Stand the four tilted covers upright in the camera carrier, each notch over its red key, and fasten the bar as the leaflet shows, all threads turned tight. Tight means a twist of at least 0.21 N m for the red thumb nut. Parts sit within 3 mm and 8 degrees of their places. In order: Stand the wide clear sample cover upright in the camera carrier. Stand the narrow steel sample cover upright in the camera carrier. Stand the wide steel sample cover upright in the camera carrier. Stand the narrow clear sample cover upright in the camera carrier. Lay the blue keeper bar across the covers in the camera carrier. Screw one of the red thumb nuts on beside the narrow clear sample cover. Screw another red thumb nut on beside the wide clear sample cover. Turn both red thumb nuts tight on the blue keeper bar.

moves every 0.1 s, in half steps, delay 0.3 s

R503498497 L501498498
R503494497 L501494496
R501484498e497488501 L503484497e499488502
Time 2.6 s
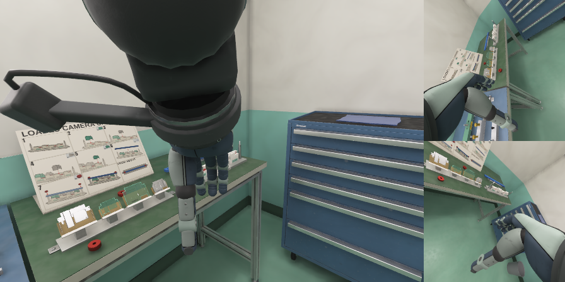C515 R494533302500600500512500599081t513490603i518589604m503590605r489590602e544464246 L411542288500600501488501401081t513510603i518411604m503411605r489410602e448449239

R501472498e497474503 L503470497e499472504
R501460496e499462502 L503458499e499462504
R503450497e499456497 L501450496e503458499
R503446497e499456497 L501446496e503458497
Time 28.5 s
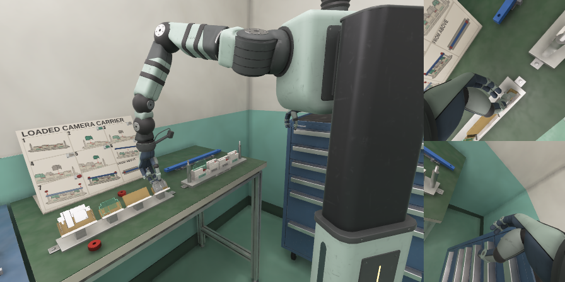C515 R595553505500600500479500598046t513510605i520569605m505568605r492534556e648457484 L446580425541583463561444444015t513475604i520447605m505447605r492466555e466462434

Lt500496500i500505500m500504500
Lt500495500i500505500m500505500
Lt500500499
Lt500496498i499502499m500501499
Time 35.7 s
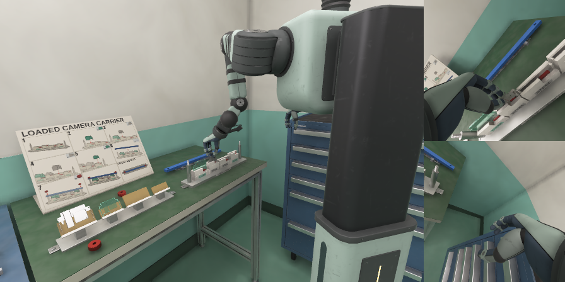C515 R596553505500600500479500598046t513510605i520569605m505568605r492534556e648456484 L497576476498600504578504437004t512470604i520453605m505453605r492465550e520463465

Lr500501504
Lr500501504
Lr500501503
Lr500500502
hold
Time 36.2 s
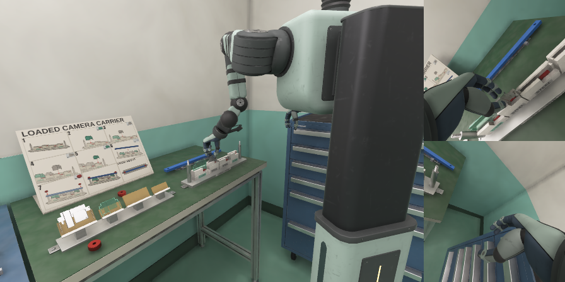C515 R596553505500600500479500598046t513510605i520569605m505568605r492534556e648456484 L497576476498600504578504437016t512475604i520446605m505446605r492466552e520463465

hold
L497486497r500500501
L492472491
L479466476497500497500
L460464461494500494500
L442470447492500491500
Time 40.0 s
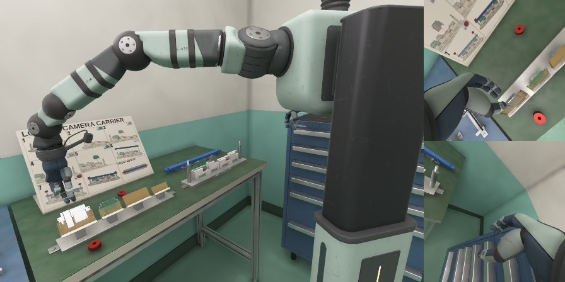C515 R595553505500600500479500598046t513510605i520569605m505568605r492534556e648457484 L398571382542582462561443445018t512476604i520445605m505445605r492466556e452478389

L509494499
L506496500
hold
hold
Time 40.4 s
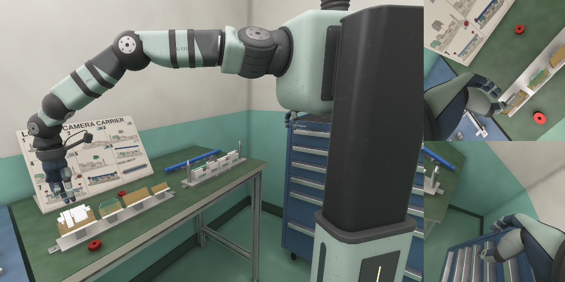C515 R595553505500600500479500598046t513510605i520569605m505568605r492534556e648457484 L398571381542582462561443445018t512476604i520445605m505445605r492466556e452478389

L504504495
L505510491502500501500
L506514487
L507516485504500501500
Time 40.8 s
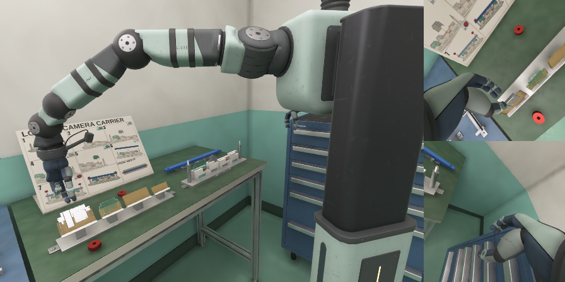C515 R595553505500600500479500598046t513510605i520569605m505568605r492534556e648457484 L398571382542582462561443445018t512476604i520445605m505445605r492466556e452477389

L509518486
L512516489
L511512491
L509508492
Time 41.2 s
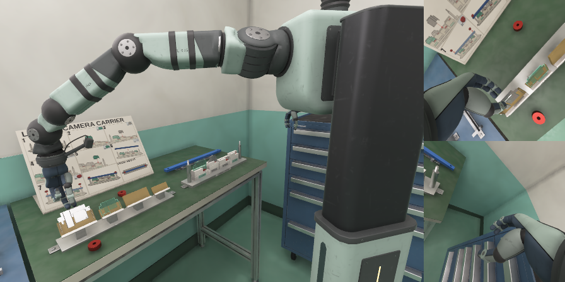C515 R595553505500600500479500598046t513510605i520569605m505568605r492534556e648457484 L399575379542583463561444444018t512476604i520445605m505445605r492466556e452480387

L506504496
hold
hold
hold
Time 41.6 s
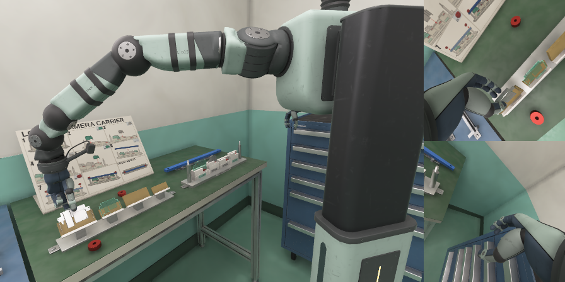C515 R595553505500600500479500598046t513510605i520569605m505568605r492534556e648457484 L401578378542583463561444444018t512476604i520445605m505445605r492466556e452481386

Lt500497500i500504500m500503500
Lt500495500i500506500m500505500
Li500506500
Lt500496500i500506500m500505500
Lt500496500i500506500m500505500
Lt500496500i500506500m500505500
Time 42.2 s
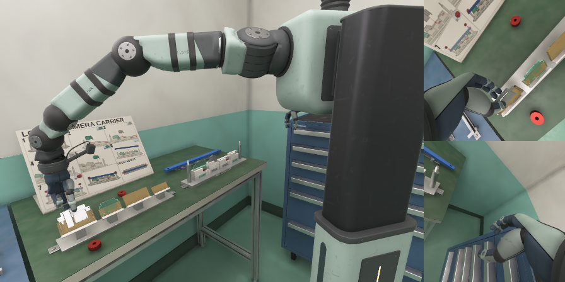C515 R595553505500600500479500598046t513510605i520569605m505568605r492534556e648457484 L401578378542583463561444444013t512473604i520448606m505448605r492466556e452482386

Lt500495500i500505499m500505500
Lt500499500i499503499m500501500
Lt501494497i499504498m500501498r500500499
Lt501493497r500500497
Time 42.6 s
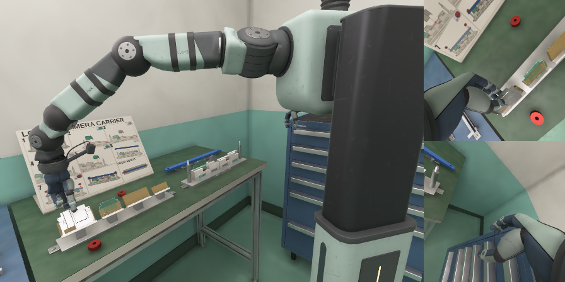C515 R595553505500600500479500598046t513510605i520569605m505568605r492534556e648457484 L401578378542583463561444444003t512469605i520454606m505454605r492466556e452482386

Lt501492498i499505499m500503499
hold
Lr500500498
hold
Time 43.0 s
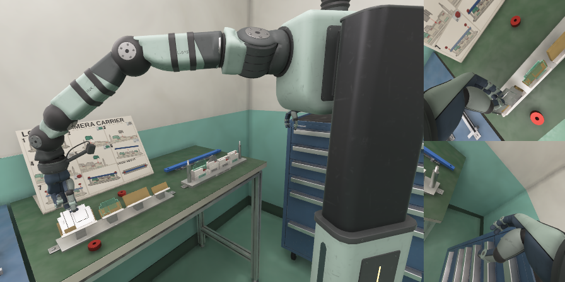C515 R595553505500600500479500598046t513510605i520569605m505568605r492534556e648457484 L401578378542583463561444444001t513469604i520456606m505454605r492466555e452482386

hold
L502488501r500499498
L502474501
L504456499
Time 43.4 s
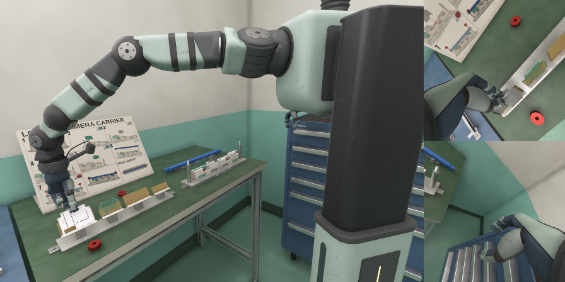C515 R595553505500600500479500598046t513510605i520569605m505568605r492534556e648457484 L401578378542583463561444444001t512469605i520456606m505455605r492466552e452482386

L513444498500502500500
L524444510502512501500
L537452527503526503500
L549468555505540504500
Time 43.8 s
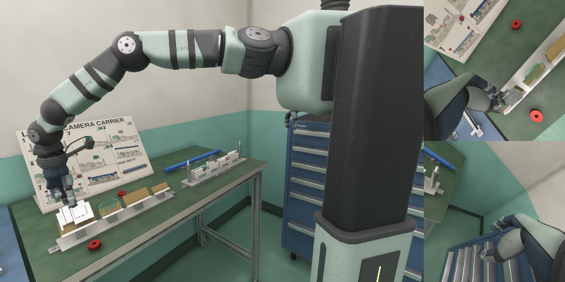C515 R595553505500600500479500598046t513510605i520569605m505568605r492534556e648457484 L400573378542583463561444444001t512469605i520457606m505455605r492465550e452478387

L557484576509552505500
L560492586511558506500e520458566
L561494588511560504500
L561494588512560502500
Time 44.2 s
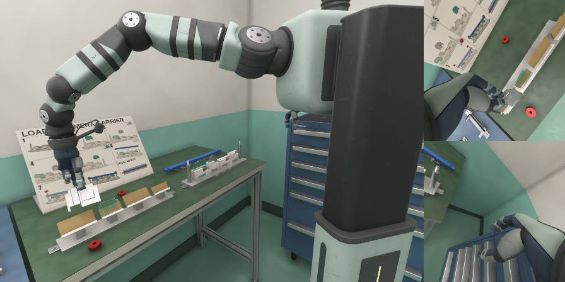C515 R595553505500600500479500598046t513510605i520569605m505568605r492534556e648457484 L407564385533585458551447432001t512469605i520457606m505455606r492465550e454464398

L562494586511560499500
L560492586511560499500
L560492586511558498500
L560494586511558498500
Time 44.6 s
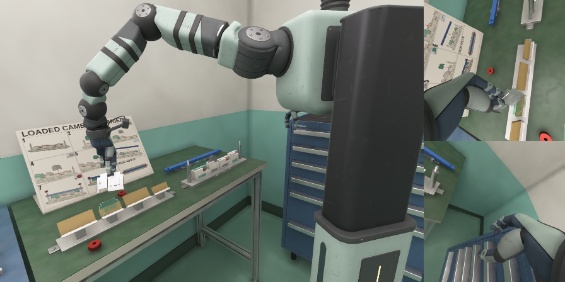C515 R595553505500600500479500598046t513510605i520569605m505568605r492534556e648457484 L419563404509589455517455413001t512469605i520457606m505455606r492465550e459456412

L560494586512560496500
L558494585513560494500
L558494585511560493500
L558494585511560493500
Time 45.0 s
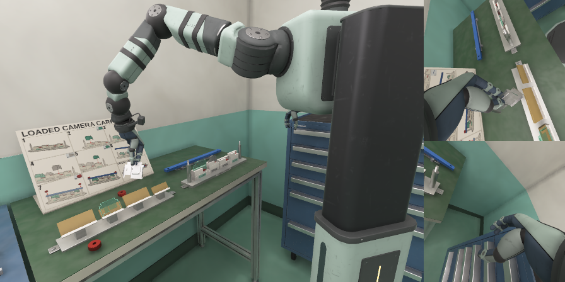C515 R595553505500600500479500598046t513510605i520569605m505568605r492534556e648457484 L431562424491592463476462411001t512469605i520457606m505455606r492465550e465453425

L559494583509560492500
L564494579508560490500
L567496575508558490500
L571498572506558489500
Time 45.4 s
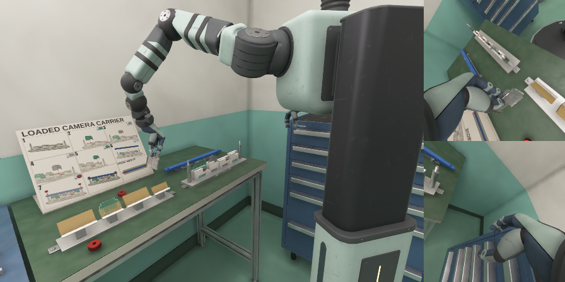C515 R595553505500600500479500598046t513510605i520569605m505568605r492534556e648457484 L443561444481596477436470429001t512469605i520457606m505455606r492465550e471453435

L573498571504560489500
L573498571504560489500
L573498573502562488500
L571498572500562487500
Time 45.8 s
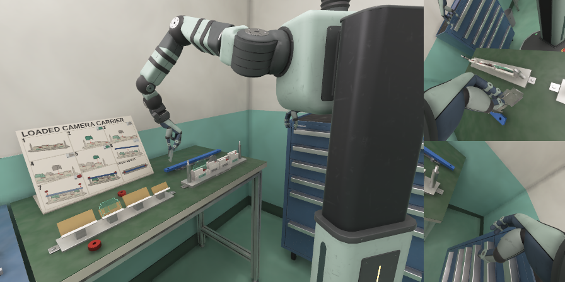C515 R595553505500600500479500598046t513510605i520569605m505568605r492534556e648457484 L457560462481598491409479463001t512469605i520457606m505455606r492465550e478456444

L571498572500560487500
L573500573498560487500t502492498i499503499
L576502570498560489500
L574504555497554491500
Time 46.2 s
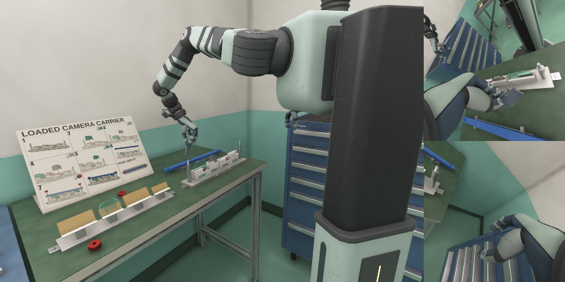C515 R595553505500600500479500598046t513510605i520569605m505568605r492534556e648456484 L473560479488599500401488509001t512469605i520457606m505455606r492465550e485462452

L575508534496544492500
L580520501497532495500
L580526474499522496500
L569524464501514498500
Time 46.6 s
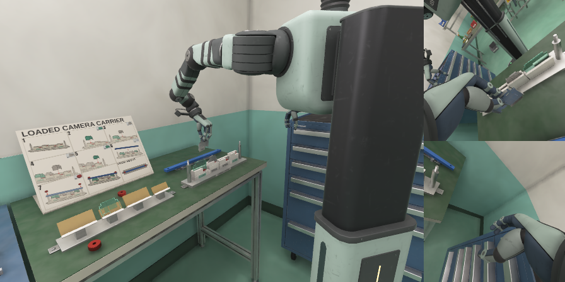C515 R595553505500600500479500598046t513510605i520569605m505568605r492534556e648456484 L489561494497600501414497551001t512469605i520457606m505455606r492465550e488477457

L551518469500508500500
L528510480
hold
hold
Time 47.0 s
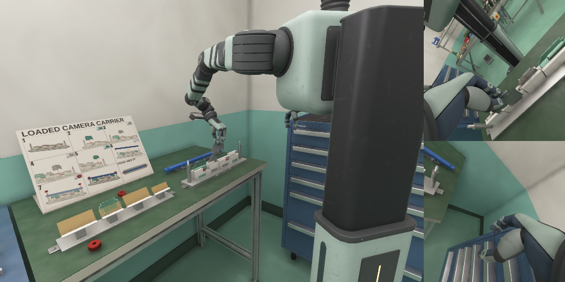C515 R596553505500600500479500598046t513510605i520569605m505568605r492534556e648456484 L505566492500600500425500566001t512469605i520457606m505455606r492465550e500478463

hold
hold
hold
hold
